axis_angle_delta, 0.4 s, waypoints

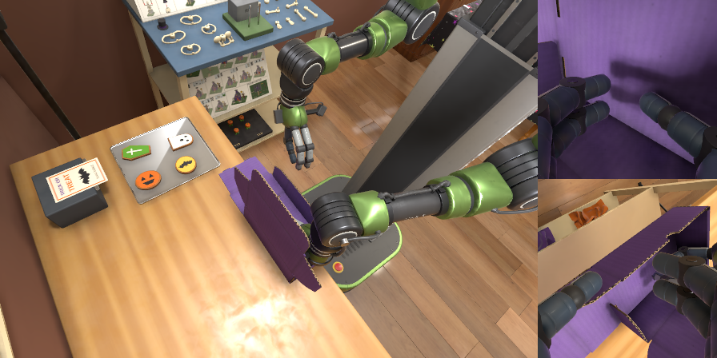R 334 -120 890, 17 65 -74, 19 72 67, 40, tips 0 -29 146, 12 28 147, -12 28 147. L 454 11 807, 10 -55 -83, -4 83 -56, 23, tips 0 18 145, 12 -21 147, -12 -21 147. Base. Camera 680 145 1486, -36 -37 -86, -82 56 11

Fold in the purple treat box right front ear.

right position: 0.3 0.0 0.0; rotation: -0.85 0.51 -0.15 0.1; gripper: 4.0; thumb: 0.0 0.0 0.0; index: 0.0 0.1 -0.1; middle: 0.0 0.0 0.0
left position: -0.2 0.1 -0.9; rotation: 0.57 0.82 -0.06 0.3; gripper: 5.9; thumb: 0.0 3.6 0.3; index: 0.0 0.0 0.0; middle: 0.0 0.0 0.0
base: 0.0 0.0 0.0
